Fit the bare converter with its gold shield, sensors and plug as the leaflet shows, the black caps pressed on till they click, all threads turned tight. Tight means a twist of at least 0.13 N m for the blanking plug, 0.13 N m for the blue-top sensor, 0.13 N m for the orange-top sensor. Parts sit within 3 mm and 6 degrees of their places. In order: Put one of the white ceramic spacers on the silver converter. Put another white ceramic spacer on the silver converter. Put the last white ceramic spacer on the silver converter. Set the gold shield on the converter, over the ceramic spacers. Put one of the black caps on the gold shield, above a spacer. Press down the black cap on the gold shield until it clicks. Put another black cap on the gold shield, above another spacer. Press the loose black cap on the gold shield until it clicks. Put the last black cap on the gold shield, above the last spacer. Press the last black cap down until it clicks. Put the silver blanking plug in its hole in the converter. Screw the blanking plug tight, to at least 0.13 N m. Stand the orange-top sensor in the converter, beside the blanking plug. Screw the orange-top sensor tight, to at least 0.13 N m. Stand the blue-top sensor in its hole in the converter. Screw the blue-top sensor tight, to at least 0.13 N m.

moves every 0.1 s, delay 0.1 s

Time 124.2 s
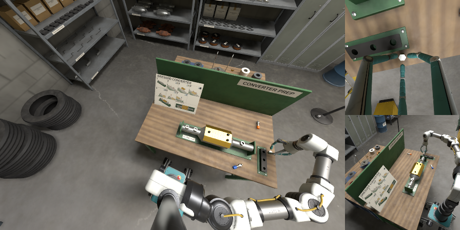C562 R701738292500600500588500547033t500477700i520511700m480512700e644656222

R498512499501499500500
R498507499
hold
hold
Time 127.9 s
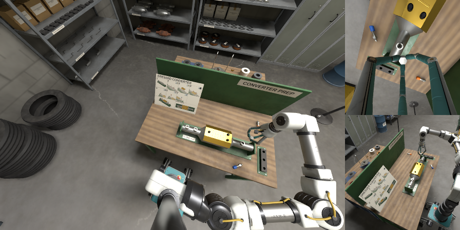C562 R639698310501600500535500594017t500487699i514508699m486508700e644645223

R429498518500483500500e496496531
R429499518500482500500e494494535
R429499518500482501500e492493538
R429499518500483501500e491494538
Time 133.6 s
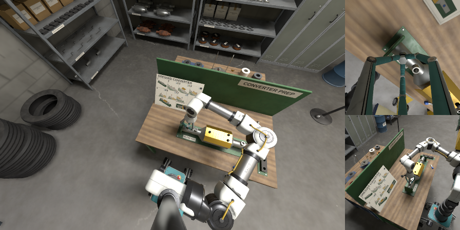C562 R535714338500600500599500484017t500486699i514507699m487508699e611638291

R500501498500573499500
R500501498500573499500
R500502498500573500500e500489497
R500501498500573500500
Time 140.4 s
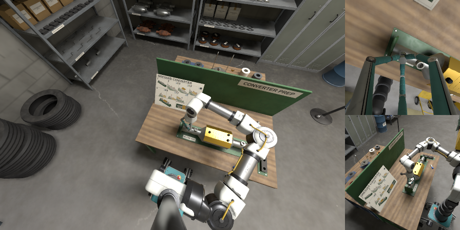C562 R535714338500600500587500451018t500485699i514508699m487507699e610637291

R499498499500572499500t500508498
R499498499500573500500e500489497
R499498499501573500500
R500498499501573500500
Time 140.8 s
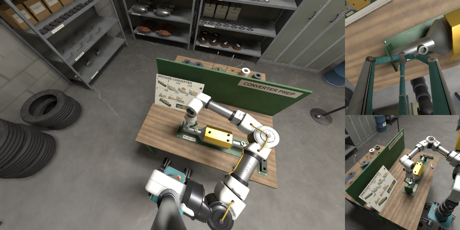C562 R535714338500600500523500403018t500485699i514507699m487507699e609634290

R499498499500573500500
R499498499500573500500t500509497i489496496m511493496e497488498
R499499499500573500500t500510497i488495496m513492496
R499498499500573500500t500511497i488494496m513492495
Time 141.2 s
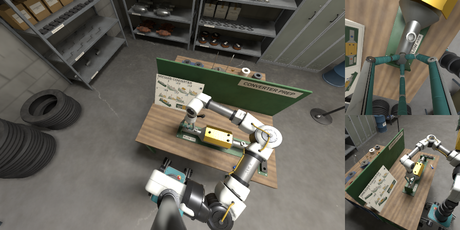C563 R535714338500600500445500417018t500485699i514508699m487507699e609630289

R499498499500572500500t500509497i490495497m511493496
R499498499500572500500t500508497i492496497m510494496e496485497
R499498499500573499500t500507498
R498498499500573499500
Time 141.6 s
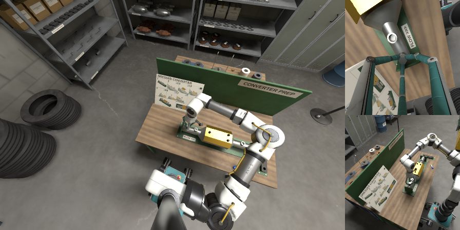C563 R536714338500600500401500483018t500486699i514508699m487507699e608626288

R498498499500561500500
R499498499500539500500
hold
hold
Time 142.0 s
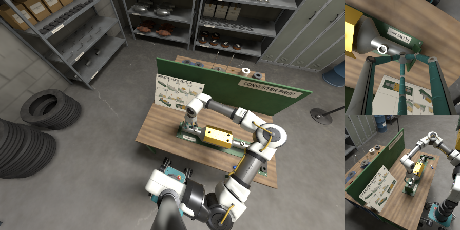C562 R535714338500600500410500544018t500485699i514508699m487507699e606621288

hold
hold
R498499499500492500500t500505498i494497498m507495497
R498500499500482500500t500502499i498499499m502498499
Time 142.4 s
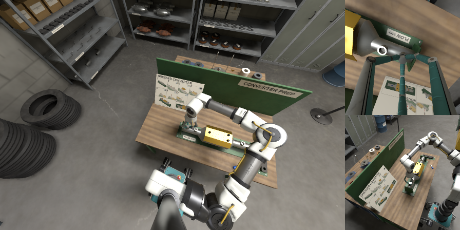C562 R536714338500600500411500546018t500485699i514508699m487507699e606621288

R498500499500464500500t500499500i501500500m500501500
R499499499500448500500t500499500i502500500m500501500
R499499500500437500500t500498500i502500500m499502500
R499499500500432500500t500498500i502501500m499502500
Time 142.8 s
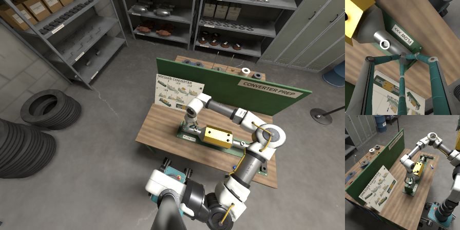C562 R535714338500600500400500506022t500483699i515509699m484508700e607623288

R498499499500430500500t500495500i504502500m496504500e503512502
R498499499500430500500t500495500i504502500
R499499499500430500500i502501500
R499499500500430500500
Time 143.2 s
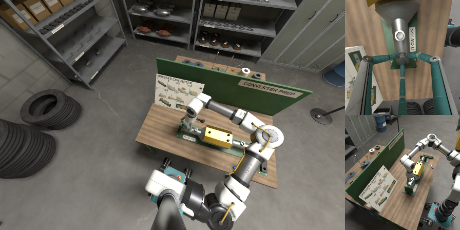C562 R535714338500600500425500434032t500478699i520511699m480511700e608627289

R499499500500430500500
R499500500500429500500
R498499499500429500500
R499500499500429500500e502509501
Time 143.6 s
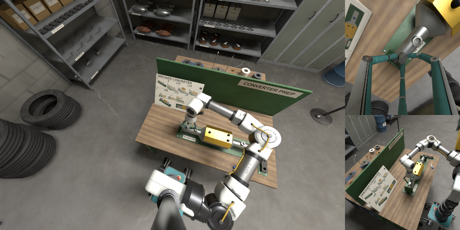C562 R535714338500600500495500400033t500477699i520511699m480512700e609632289

R498499500500430500500
R499499499500430500500
R498499499500430500500
R499499500500429500500
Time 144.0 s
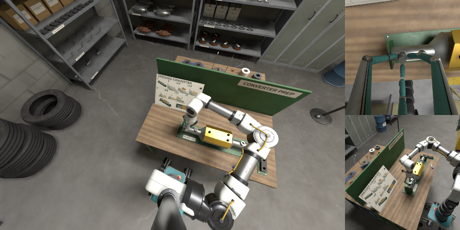C562 R536715339500600500568500426033t500477699i520511699m480512700e610635291

R499499499500429500500
R499499499500429500500
R499499499500430500500
R498499500500430500500e502506500
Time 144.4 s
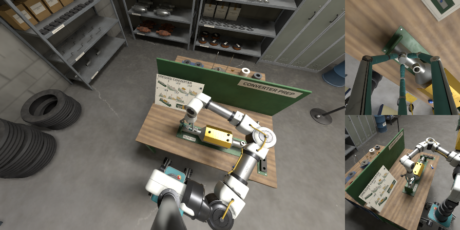C562 R536715338500600500600500497033t500477699i520511699m480512700e610639291

R498499500500430500500
R498499500500429500500
R499499499500429500500
R499499499500429500500t500502500i499499500m503498499
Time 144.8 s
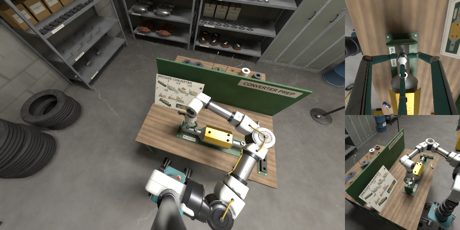C562 R535714338500600500572500569033t500477699i520511699m480512700e610641291

R499499499500430500500t500504500i497498500m505497499
R499499499499433500500t500504500m504497500
R498499500500452500500t500504500i497498500m503498500
R498499500500473500500t500504500i497498500m504498500
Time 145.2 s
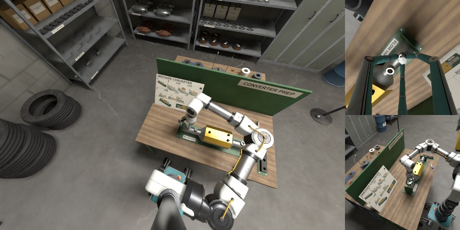C562 R535714338500600500504500600025t500481699i517509699m484509699e611643291

Rt500504500i497499500m504498500
Rt500504500i497499500m500501500
Rt500501500i499500500m501499500
Rt500504498i495497498m507496497
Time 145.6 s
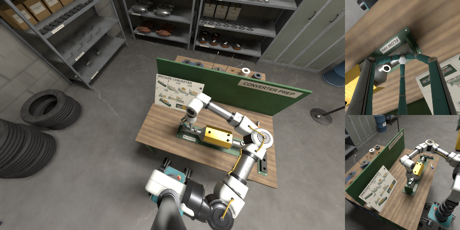C562 R535714338500600500488500599020t500485700i514508699m485508700e611644291

R499500500500512499500t500507497i491494497m512493496e501497499
R499499500500534499500m511494496
R499499499500554500500
R498499499500566500500i491496497m508494497
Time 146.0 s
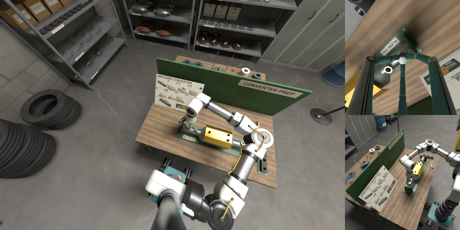C562 R535714338500600500509500600018t500485699i514507699m487508699e610643291

R498499499500570500500e501493498
R498499500500572500500i490497497
R499499500501572499500
R499499500501572499500
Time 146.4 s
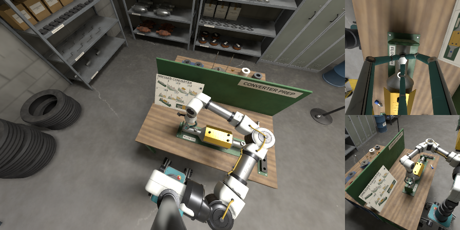C562 R535714338500600500576500564018t500485699i514507699m487508699e610641291

R499499500501572500500e500492498
R499499499500573500500
R499499499500573500500
R499499499500573500500
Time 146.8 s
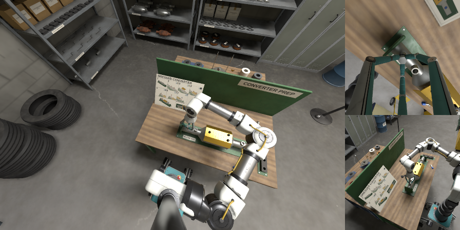C562 R535714338500600500599500489018t500485699i514507699m487507699e610639291

R499499499500573500500e499489498
R499498499501572499500
R499498499500572499500
R499499499500572500500t500508498i490496497m510493497
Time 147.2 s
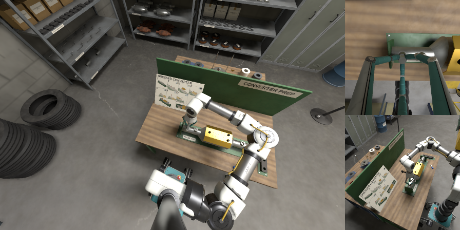C562 R535714338500600500560500420018t500485699i514507699m487507699e610635290

R499499499500573500500t500507498i491497497m509494497
R499499499500573500500
R499499499500573499500
R499498499500573499500t500508498i490496497m510494496e499487497
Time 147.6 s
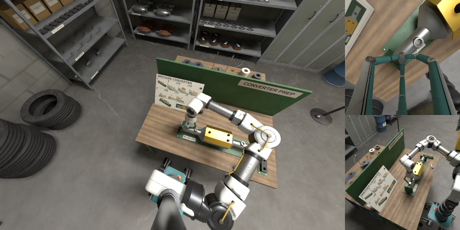C562 R535715338500600500482500402018t500485699i514507699m487507699e609632290

R499498499500572499500t500507498i492497497m509494496
R499498499501572500500t500508498i491496497m510494496
R499499499501572500500t500509497i490495496m512493495
R499498499500573500500t500507498i492496497m510494496
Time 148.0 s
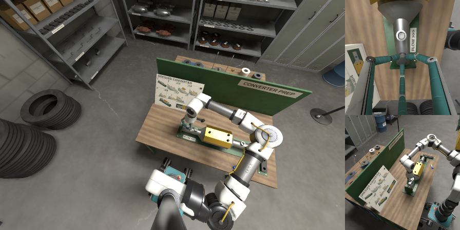C562 R536715338500600500416500446018t500485699i513507699m486507699e608628289

R499498499500573500500e495484497
R499498499500573500500
R499498499500560499500t500508497i490494496m512493495
R499498499500538500500t500506498i492496497m510494496
